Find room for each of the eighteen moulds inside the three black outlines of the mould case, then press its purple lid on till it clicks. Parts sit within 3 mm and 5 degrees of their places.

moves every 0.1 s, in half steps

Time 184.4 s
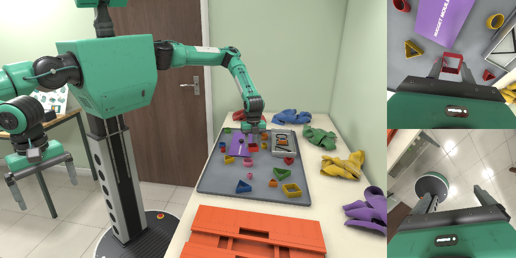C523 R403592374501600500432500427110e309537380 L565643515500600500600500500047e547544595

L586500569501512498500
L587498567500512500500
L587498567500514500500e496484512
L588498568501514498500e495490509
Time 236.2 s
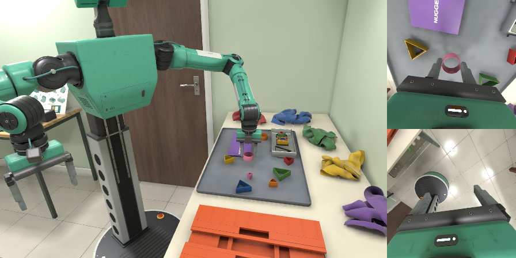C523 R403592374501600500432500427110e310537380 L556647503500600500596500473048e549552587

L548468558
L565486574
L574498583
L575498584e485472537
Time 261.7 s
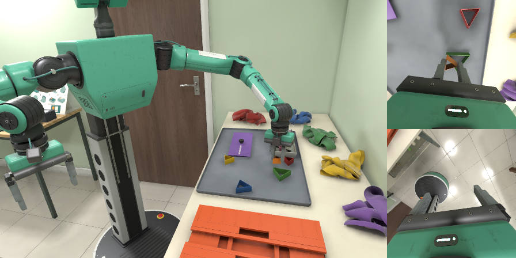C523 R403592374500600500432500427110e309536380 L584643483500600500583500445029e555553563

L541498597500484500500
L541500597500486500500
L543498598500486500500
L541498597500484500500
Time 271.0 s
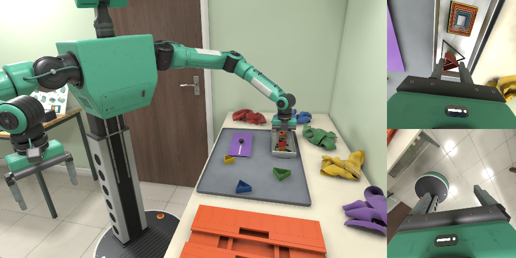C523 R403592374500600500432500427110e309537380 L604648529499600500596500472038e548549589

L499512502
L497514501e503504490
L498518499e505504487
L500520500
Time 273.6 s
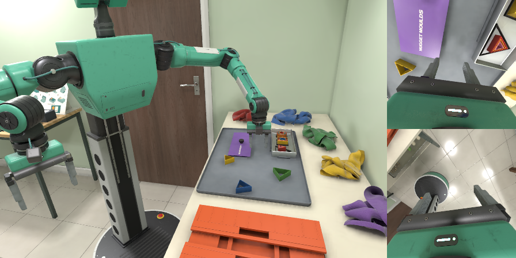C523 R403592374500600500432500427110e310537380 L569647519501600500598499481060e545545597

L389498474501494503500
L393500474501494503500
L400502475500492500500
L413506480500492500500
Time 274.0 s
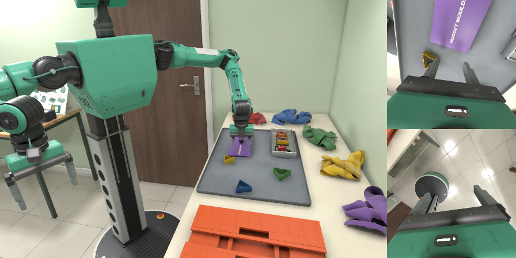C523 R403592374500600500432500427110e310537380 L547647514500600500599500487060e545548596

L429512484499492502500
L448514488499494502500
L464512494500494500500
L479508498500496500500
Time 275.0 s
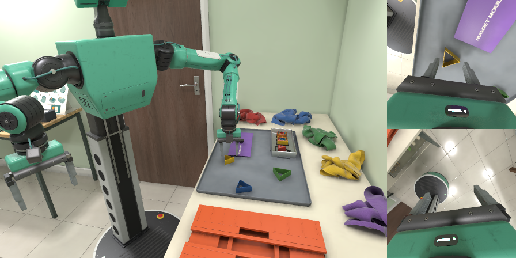C523 R403592374500600500432500427110e310537380 L534650511500600500600500492060e546552593

L501500503
hold
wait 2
L501516503
L502534501e506510485
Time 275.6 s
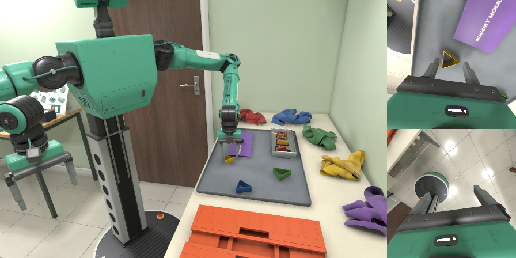C523 R403592374501600500432500427110e310537380 L534653511500600500600500492060e546553593

L500532500
L500518500
hold
hold
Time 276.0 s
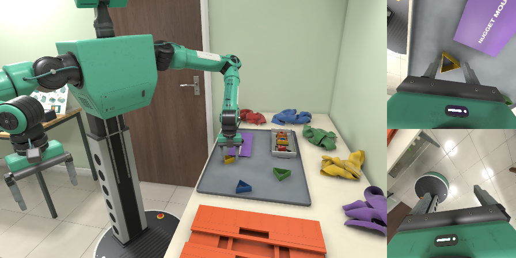C523 R403592374501600500432500427110e310537380 L534657511500600500600500492060e546554591

hold
L500500500500500500484
hold
hold
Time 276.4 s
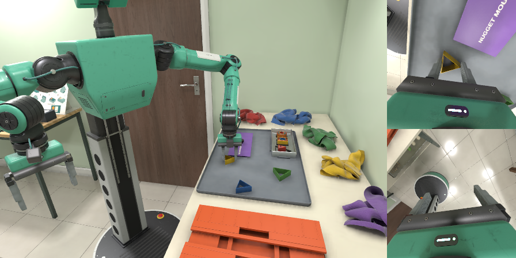C523 R403592374500600500432500427110e310537380 L534657511500600500600500492047e546554590

hold
L499482502
L498452504
L509434505500502500500
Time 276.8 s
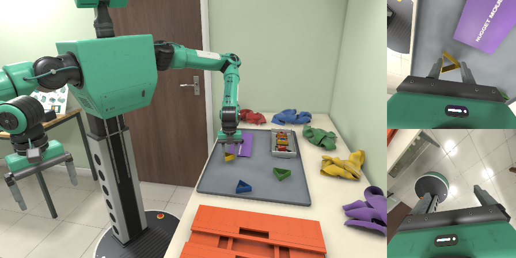C523 R403592374500600500432500427110e310537380 L534651511500600500600500492047e546553592

L531438510500504500500
L561456517500506500500
L590478523500506500500
L605494529500508500500
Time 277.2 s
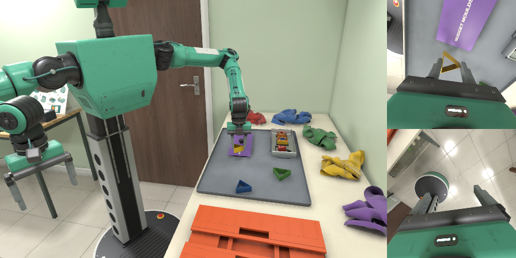C523 R403592374501600500432500427110e310537380 L549643515500600500599500488047e545547597

L609500529500508500500
L609500529500508500500
L609498529500506500500
L610496527499506497500e507492490
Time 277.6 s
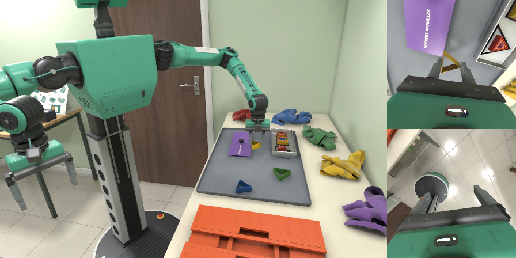C523 R403592374501600500432500427110e310537380 L572643521499600500598501483047e544545599

L610498527499508497500
L607498528499508497500
L598500528500506500500
L587504524501506498500
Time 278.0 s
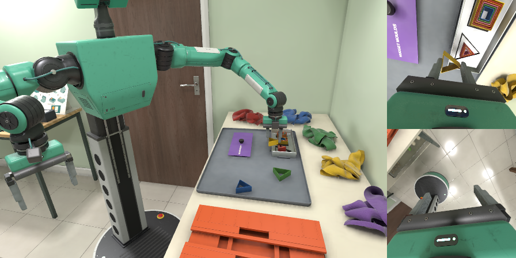C523 R403592374501600500432500427110e310537380 L594644526499600500597501478047e546545595

L572510518501508498500
L551514514501508498500
L533512511501506498500
L518508505
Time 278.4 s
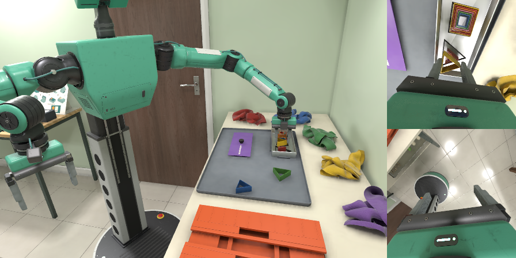C523 R403592374500600500432500427110e309537380 L604647529499600500596501473047e548548590

hold
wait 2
L499498502
hold
L500502500
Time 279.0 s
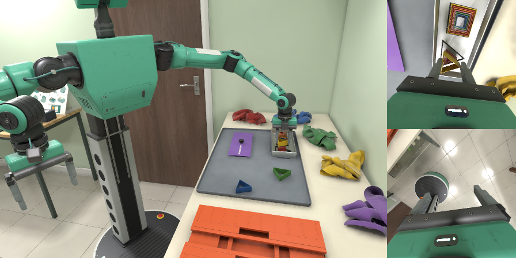C523 R403592374500600500432500427110e309537380 L605647529500600500596500473047e548548589

L500506500500502500500
L497508501
L497510501
L497512501
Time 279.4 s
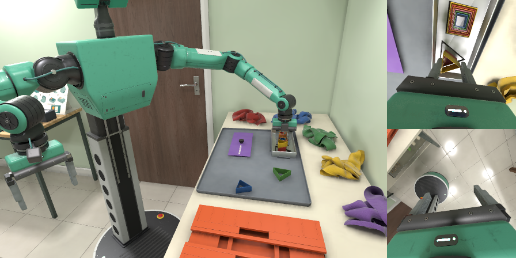C523 R403592374500600500432500427110e309537380 L605649529500600500596500472047e549549589

L499516502
L499518502
L500520500
L500520500
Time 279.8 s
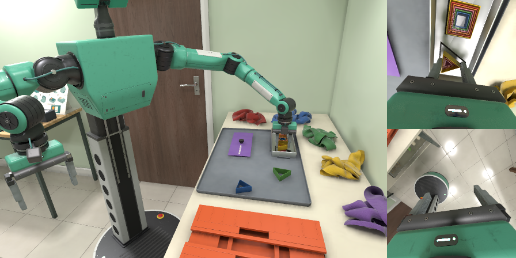C523 R403592374500600500432500427110e309537380 L605654529500600500596500472047e549551587

L497516501
L497510501
L499504502
hold
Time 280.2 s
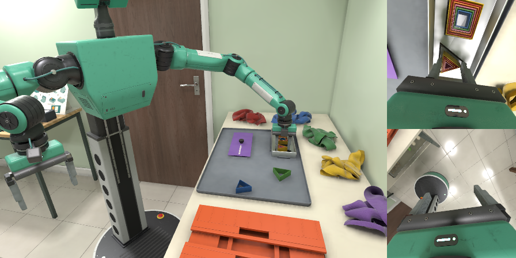C523 R403592374500600500432500427110e309537380 L605656529500600500596500472047e549552586

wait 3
L497498501
L497498501498500499497
hold
L497498501
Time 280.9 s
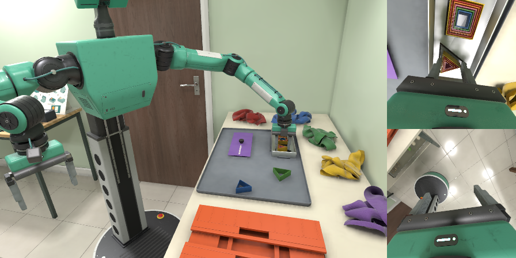C523 R403592374500600500432500427110e309537380 L605656529500600500596500472047e549552586

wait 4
L498498499500500500510
hold
L499498502
hold
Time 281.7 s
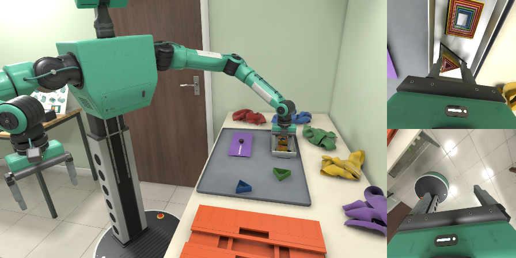C523 R403592374500600500432500427110e309537380 L605656529500600500596500472047e549552586

hold
hold
L497486501
L497466501e502482505
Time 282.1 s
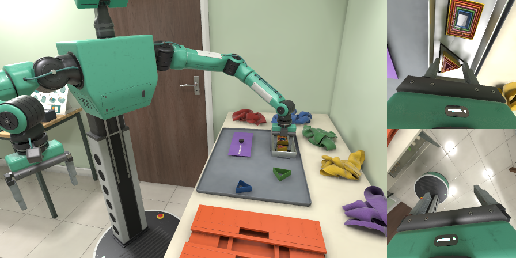C523 R403592374500600500432500427110e309537380 L605655529500600500596500472057e549552587

L488454489
L470456468500502500500
L452470447500502500512
L437486427500502500500
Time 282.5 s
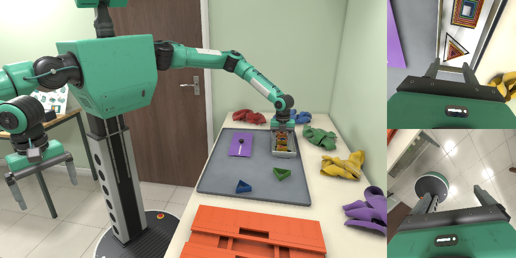C523 R403592374500600500432500427110e309537380 L600647523500600500596500471063e549548588

L427496415502504501500
L424498414e514508462
L424498414499504502500e515510456
L425498416499504502500e514512453
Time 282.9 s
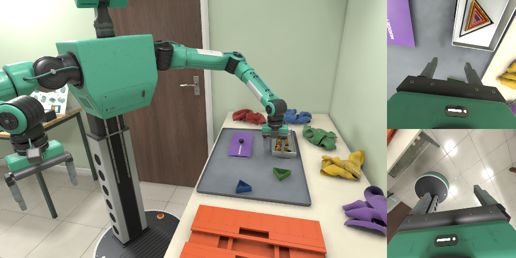C523 R403592374500600500432500427110e310537380 L585647505500600500595500469069e551550582

L423498415500504500500e513514450
L424498414500504500500
L424498414500504500500
L426498415500504500500
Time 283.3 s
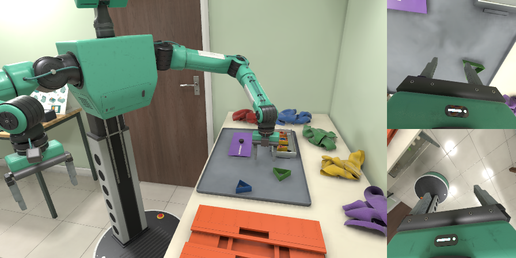C523 R403592374500600500432500427110e309537380 L569647486500600500594500466069e554554570

L426498415
L426498415499504502500e507518424
L428500418e503518422
L433502423500504500500e500518425
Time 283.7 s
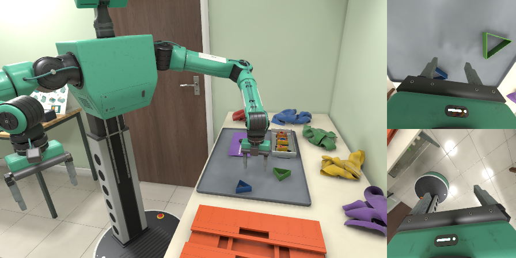C523 R403592374500600500432500427110e309537380 L554647468500600500593500464069e555558555

L440506434498504499500e497518430
L452510445498504499500
L465512460500504500500
L475512475
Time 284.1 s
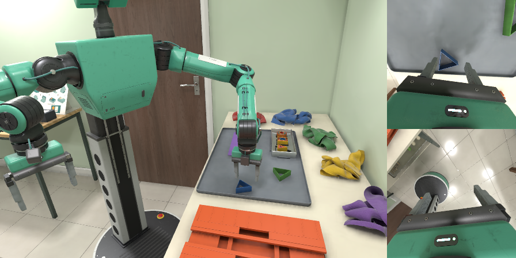C523 R403592374500600500432500427110e309537380 L543649456500600500592500461069e554561543

L486510488
L495504497
hold
hold
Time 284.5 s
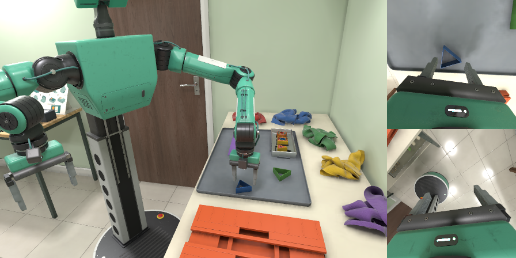C523 R403592374501600500432500427110e309537380 L541650454500600500592500461069e553563541

hold
hold
L501500503
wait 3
L499516502
L499534502
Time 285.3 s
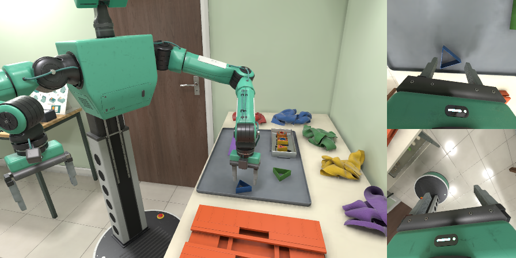C523 R403592374501600500432500427110e309537380 L542652454500600500592500461069e553563541

L499534502
L501520503
L501508503
hold
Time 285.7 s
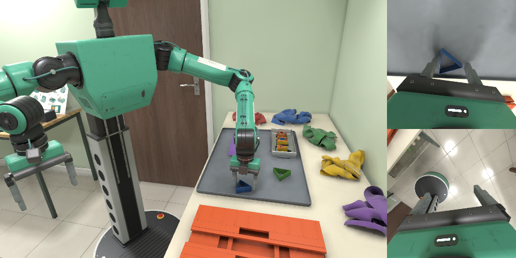C523 R403592374501600500432500427110e309537380 L542657454500600500592500461069e552566540

hold
L499498502500502500484
hold
L499498502
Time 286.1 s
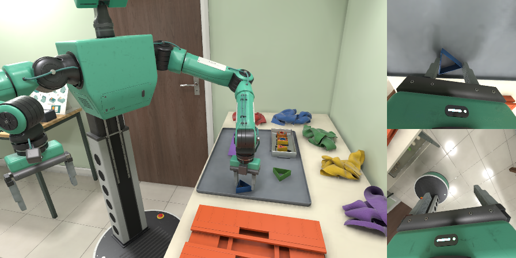C523 R403592374501600500432500427110e309537380 L542657454500600500592500460056e552566540

hold
L499494502
L499468502
L502440505
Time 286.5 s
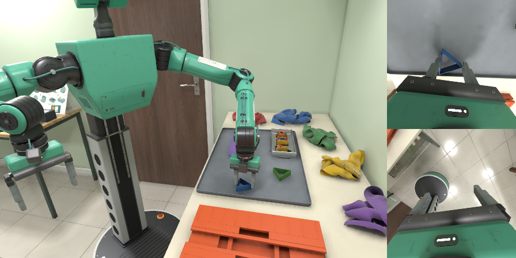C523 R403592374501600500432500427110e309537380 L542653454500600500592500460055e553565540

L511432517498498499500
L525444534
L545466556500496500500e510470553
L559488572e506474565
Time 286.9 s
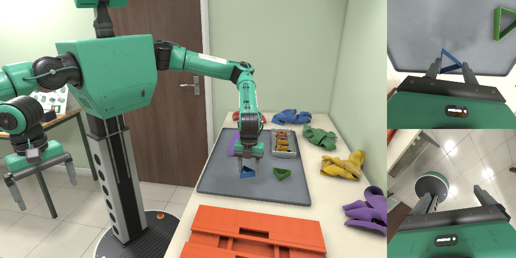C523 R403592374501600500432500427110e309536380 L548643462500600500593500462055e555558549

L567498579499496502500e502480567
L567500582499496502500
L567498582500496500500
L566498581
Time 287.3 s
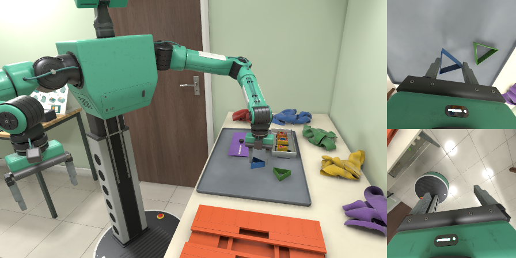C523 R403592374501600500432500427110e309537380 L563643479500600500593500464055e555554564

L564498580500496500500
L565498578
L567498579500496500500e491482545
L567500579e492482541
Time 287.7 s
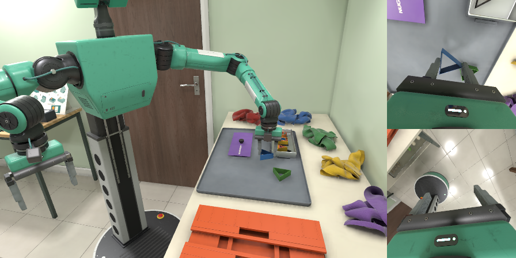C523 R403592374501600500432500427110e309537380 L577643495499600500594500467055e553551576

L567498582501496498500e491486538
L566500581e489490537
L566498581500496500500e489492533
L565498578500496500500e492488527
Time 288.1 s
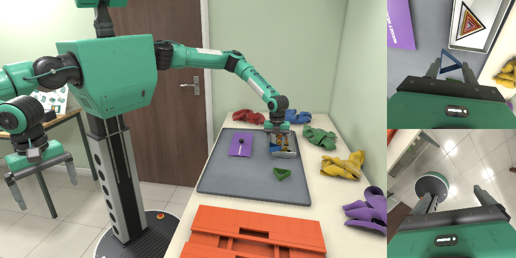C523 R403592374501600500432500427110e309537380 L591643512499600500595501469055e550548585

L562500574e493490521
L557502567501496498500
L547508560
L536512547500496500500
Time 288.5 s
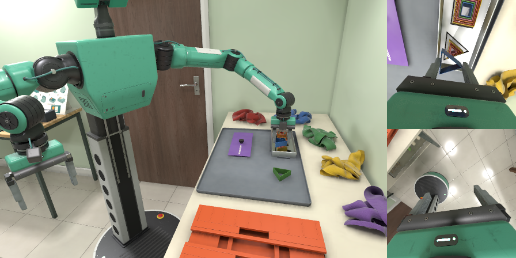C523 R403592374501600500432500427110e309537380 L602645525500600501596500471055e549547589

L527512530
L516510517498498499500
L504506509
hold
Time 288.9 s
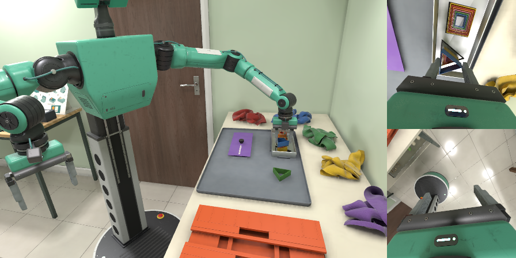C523 R403592374500600500432500427110e309537380 L605647529500600500596500472055e549548589

L499496502
hold
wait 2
L496498498
hold
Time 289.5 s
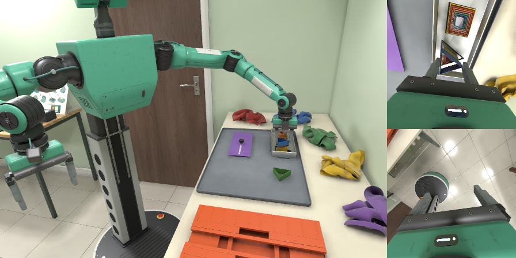C523 R403592374500600500432500427110e309537380 L605647529500600500596500472055e549548589

hold
L497498501
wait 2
L499502502
L499506502500502500500
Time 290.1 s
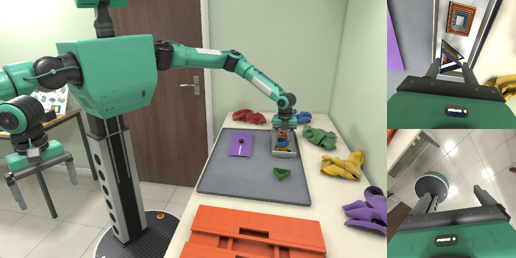C523 R403592374500600500432500427110e309537380 L605647529500600500596500472055e549548589

L499508502
L500510500
L500512500
L497516501
